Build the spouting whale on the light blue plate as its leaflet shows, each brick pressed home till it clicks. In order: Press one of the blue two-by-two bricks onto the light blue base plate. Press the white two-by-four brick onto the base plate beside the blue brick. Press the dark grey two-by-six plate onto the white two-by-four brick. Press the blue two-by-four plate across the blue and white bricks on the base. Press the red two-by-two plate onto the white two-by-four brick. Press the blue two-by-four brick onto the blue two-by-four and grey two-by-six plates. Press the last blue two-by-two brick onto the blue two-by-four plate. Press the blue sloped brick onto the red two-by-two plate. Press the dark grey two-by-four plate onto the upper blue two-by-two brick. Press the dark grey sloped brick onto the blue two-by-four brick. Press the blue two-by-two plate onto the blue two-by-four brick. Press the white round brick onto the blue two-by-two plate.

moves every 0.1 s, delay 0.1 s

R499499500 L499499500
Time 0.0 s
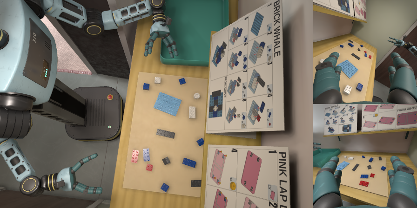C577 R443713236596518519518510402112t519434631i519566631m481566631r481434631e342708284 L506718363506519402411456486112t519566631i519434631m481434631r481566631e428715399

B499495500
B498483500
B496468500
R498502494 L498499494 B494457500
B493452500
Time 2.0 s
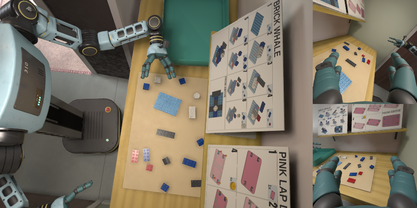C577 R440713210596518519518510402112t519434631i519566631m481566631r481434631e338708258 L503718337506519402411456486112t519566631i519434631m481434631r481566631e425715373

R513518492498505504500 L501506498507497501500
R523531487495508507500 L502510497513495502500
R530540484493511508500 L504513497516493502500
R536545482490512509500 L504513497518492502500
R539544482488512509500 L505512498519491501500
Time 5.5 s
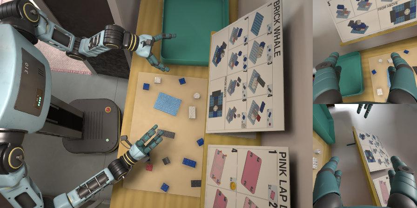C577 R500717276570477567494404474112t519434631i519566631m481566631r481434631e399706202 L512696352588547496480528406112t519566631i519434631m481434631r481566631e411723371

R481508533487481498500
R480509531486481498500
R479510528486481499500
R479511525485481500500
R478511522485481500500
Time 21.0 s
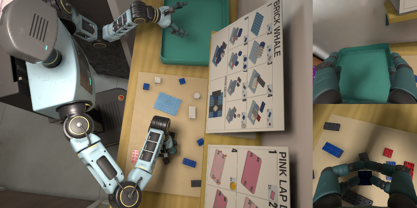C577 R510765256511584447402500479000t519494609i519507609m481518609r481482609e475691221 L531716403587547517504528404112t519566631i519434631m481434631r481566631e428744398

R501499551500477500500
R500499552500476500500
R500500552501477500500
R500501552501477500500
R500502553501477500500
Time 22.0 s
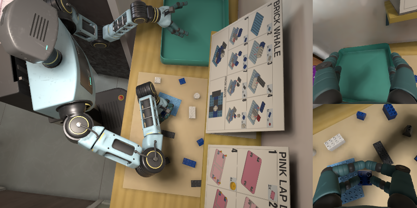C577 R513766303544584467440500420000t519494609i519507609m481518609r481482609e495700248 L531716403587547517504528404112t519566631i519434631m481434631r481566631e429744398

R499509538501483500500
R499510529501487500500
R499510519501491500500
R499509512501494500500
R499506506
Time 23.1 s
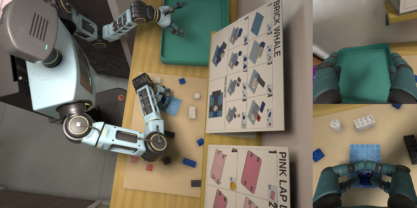C577 R513773321551584480464500407000t519494609i519507609m481518609r481482609e498703260 L531716403587547517504528404112t519566631i519434631m481434631r481566631e428744398

hold
hold
R499499499
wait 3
R500501499
R500503499
R499504499
R499504499
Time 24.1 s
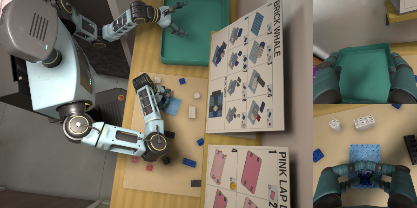C577 R513773321551584480464500407000t519494609i519507609m481518609r481482609e498703260 L531716403587547517504528404112t519566631i519434631m481434631r481566631e428744398

R499503499
R499502500
R499501500
hold
hold
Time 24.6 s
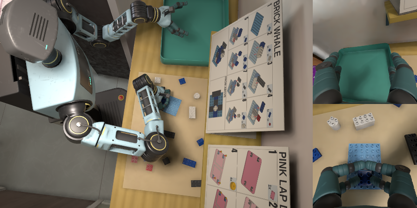C577 R513775321551584480464500407000t519494609i519507609m481518609r481482609e497704260 L531716403587547517504528404112t519566631i519434631m481434631r481566631e428744398

hold
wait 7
R500498500
R500496500
R499496500500501501500
R499498501
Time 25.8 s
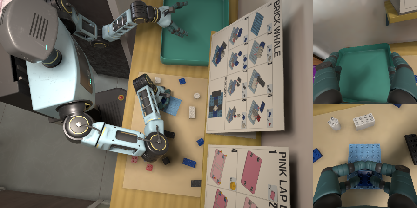C577 R513774321551584480463500407000t519494609i519507609m481518609r481482609e498703260 L531716403587547517504528404112t519566631i519434631m481434631r481566631e428744398

R499501501
hold
R499502500
hold
R499501500
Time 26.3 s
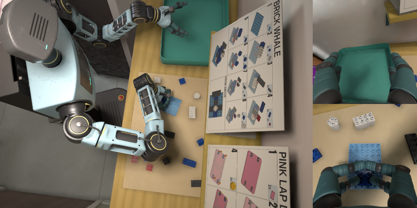C577 R513775321550584480463500407000t519494609i519507609m481518609r481482609e498704261 L531716403587547517504528404112t519566631i519434631m481434631r481566631e428744398

hold
hold
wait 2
R499502500
R499505499
R499507499
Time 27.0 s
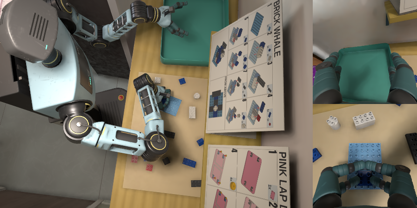C577 R513775321550584480463500407000t519494609i519507609m481518609r481482609e497704261 L531716403587547517504528404112t519566631i519434631m481434631r481566631e428744398

R499509499
R500511499
R500511499
R499511499
hold
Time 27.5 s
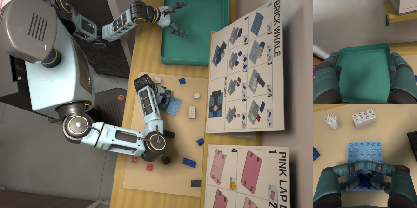C577 R513777321550585481463501407000t519494609i519507609m481518607r481482607e497704261 L530716403587547517504528404112t519566631i519434631m481434631r481566631e428744398

Rm500496501r500503501
hold
hold
R498510499499500499500
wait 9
R498506500
R498503500
R498501500t500497499i500502499m500498501r500502501
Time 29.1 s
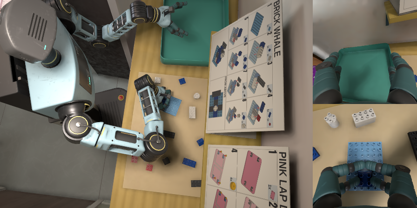C577 R513777321549585481463500407000t519494609i519507609m481518607r481482607e497704260 L530716403587547517504528404112t519566631i519434631m481434631r481566631e428744398

R498499499t500491500i500508500m500500501r500500501
R499498499t500487500i500513500m500502501r500498501
R499497499t500489501
R500494499m500502501r500497501
R501491498500502499500r500498501
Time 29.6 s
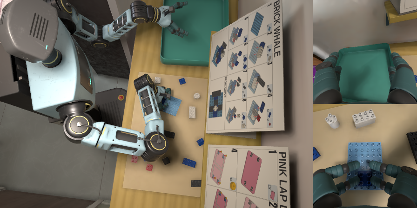C577 R513776321549585480463500407021t519481609i519518609m481520608r481481608e497704260 L531716403587547517504528404112t519566631i519434631m481434631r481566631e428744398

R507487496499508499500r500499501
R513484493499514498500
R518485490499518498500
R521488488498520497500
R521492487498521497500
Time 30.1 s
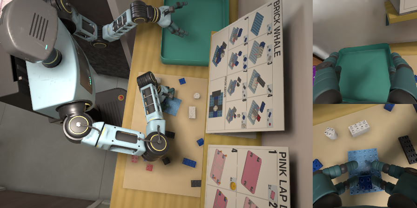C577 R517771318548584473451500413024t519480609i519520609m481520609r481479609e498703261 L531716403587547517504528404112t519566631i519434631m481434631r481566631e428744398

R521494488498522497500
R521496488498522498500e504495511
R521497488498522498500e505492512
R521498488497522498500e505492514
R521499489497522498500
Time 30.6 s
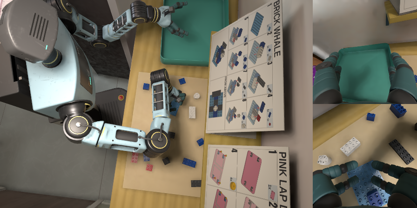C577 R527768312538581456425500434024t519480609i519520609m481520609r481479609e499701264 L531716403587547517504528404112t519566631i519434631m481434631r481566631e428744398

R521500489497521498500
R521501490498521498500
R521502489497521498500
R521503490497521498500
R520504490497521498500
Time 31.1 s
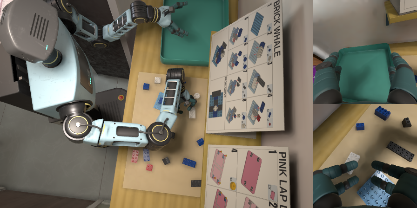C577 R537768307521578441406499466024t519480609i519520609m481520609r481479609e500702272 L531716403587547517504528404112t519566631i519434631m481434631r481566631e429744398

R520505490497521498500
R519507491497520499500
R517509492498519499500
R513509494498514499500
R508509495499509499500
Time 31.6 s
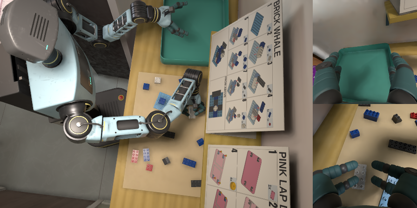C577 R545771303503575434400499495024t519480609i519520609m481520609r481479609e499704282 L531716403587547517504528404112t519566631i519434631m481434631r481566631e428744398

R503506498
R500504499
hold
hold
hold
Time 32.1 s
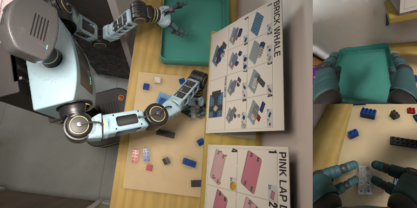C577 R547774302498574433400500503024t519480609i519520609m481520609r481479609e497705288 L531716403587547517504528404112t519566631i519434631m481434631r481566631e428744398

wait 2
R499502500500501500500
R499505500
R498506500
R498505500t500505500i500495500m500495500r500505500
R498503499
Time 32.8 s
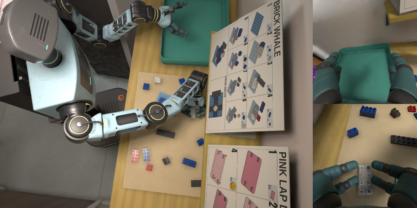C577 R547776302497574433400500504024t519480609i519520609m481520609r481479609e497706290 L531716403587547517504528404112t519566631i519434631m481434631r481566631e428744398

R499502499t500505500r500505500
Rt500505500i500495500m500500501r500501499
Rt500505500i500495500m500500499
R498500499t500505500i500495500m500500499
R498499500t500505500i500495501
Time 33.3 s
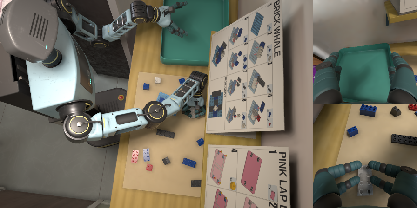C577 R548777302497574433400500504008t519488609i519513609m481518609r481482609e496706291 L530716403587547517504528404112t519566631i519434631m481434631r481566631e428744398

R498498500t500505500i500495500
Rt500505500i500495500
R498497499t500504500i500495500
R499497499t500503497i500495496m500494497r500506497
R499497499t500504495i500493493m500491494r500509494
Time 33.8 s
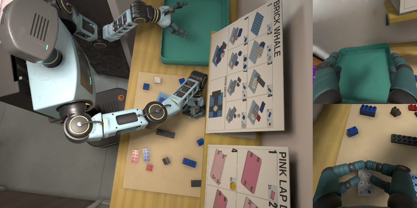C577 R547776302497574433400500503000t519494610i519507610m481518609r481482609e497706290 L531716403587547517504528404112t519566631i519434631m481434631r481566631e428744398

R499497499t500500498i500498497m500496498r500504498
R498496499t500499500i500500499m500497499r500503499
R498496499t500499500i500501500
R498495500
R499494500i500499500
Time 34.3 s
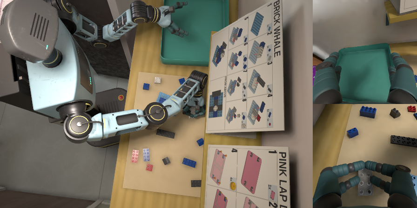C577 R547775302497574433400500503000t519493608i519507608m481518609r481482609e497705289 L531716403587547517504528404112t519566631i519434631m481434631r481566631e428744398

Rt500506495i500491493m500489492r500511492
Rt500511490i500484485m500481484r500519484
Rt500512489i500483483m500478481r500522481
Rt500507494i500488489m500482486r500518486
Rt500504497i500493493m500486490r500514490
R498498500t500500499i500498497m500490494r500510494
R497495500500498499500t500497501i500502500m500496497r500505497
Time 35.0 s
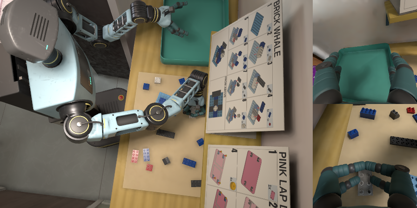C577 R547774302497574433400500504000t519495606i519505606m481518609r481482609e497705289 L531716403587547517504528404112t519566631i519434631m481434631r481566631e428744398

R495492501500495499500t500496502i500504502m500497499r500503499
R491489502500488500500r500503498
R487489504500482500500t500501499i500499498m500493496r500507496
R485490505500479500500t500508493i500489490m500484488r500516488
R484492506500478500500t500513488i500482482m500478480r500522480
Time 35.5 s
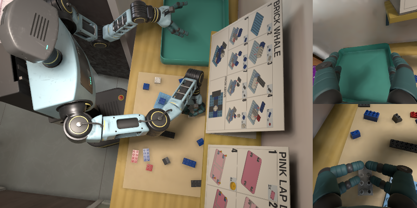C577 R545770303509574434401501487000t519492607i519508607m481518609r481482609e500703279 L531716403587547517504528404112t519566631i519434631m481434631r481566631e428744398

R484494507500478501500m500477479r500523479
R484495507500477501500t500507495i500489491m500480483r500520483
R485496508500477501500t500503497i500494495m500483487r500516487
R485496508500477501500t500501500i500498499m500488492r500512492
R484497508500478501500t500497501i500503501m500492495r500507495
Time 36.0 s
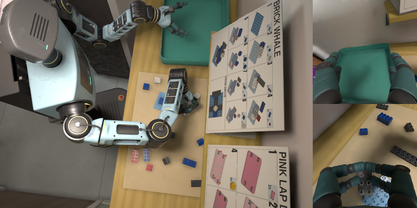C577 R539768307531575441411500454000t519494605i519505604m481518609r481482609e500700270 L531716403587547517504528404112t519566631i519434631m481434631r481566631e428744398

R483498508500478501500t500495503i500507503m500497498r500502498
R484499508500478500500i500506503
R484500509500477500500t500501500i500499500m500493496r500507496
R484501509500477500500t500508494i500489492m500485489r500516489
R483503509500478501500t500514488i500481482m500478480r500523480
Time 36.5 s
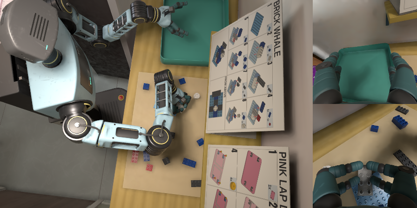C577 R533767311548575454430500428004t519490607i519510607m481518609r481482609e500698265 L531716403587547517504528404112t519566631i519434631m481434631r481566631e428744398

R483505509500478501500t500511490i500484484m500477479r500523479
R483506509500479501500t500506495i500490491m500480483r500520483
R487507507500483500500t500503498i500495496m500484488r500517488
R491508505500488500500t500500501i500499500m500488492r500512492
R495507502t500497502i500503502m500493495r500508495
